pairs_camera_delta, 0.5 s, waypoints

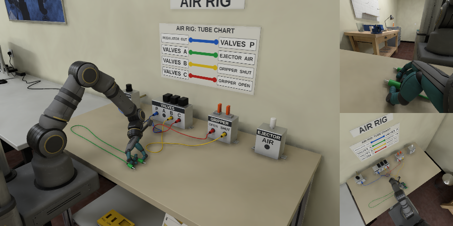R -118 202 1057, 51 85 -14, -68 30 -66, 15, tips 13 20 91, 14 58 92, 5 37 62. Base. Camera 602, -3 -92 -40

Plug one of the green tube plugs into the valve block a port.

position x=+0 y=+2 z=+0 rotation rx=+0.1 ry=-0.1 rz=+0.0 grip=-7 thumb thumb_x=+1 thumb_y=+5 thumb_z=+0 index index_x=+1 index_y=-5 index_z=+0 middle middle_x=+0 middle_y=+0 middle_z=+0
